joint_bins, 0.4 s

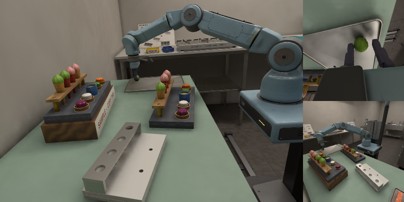R joints 35 64 24 52 -46 82 -38, 679 -299 890, 0 1 -100, 0 -100 -1, 41. Torso joints 508. Base. Camera 529 814 1186, 6 -93 -37, -100 -4 -8

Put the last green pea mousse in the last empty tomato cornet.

128 130 128 127 128 127 128 146 128 128 128 128
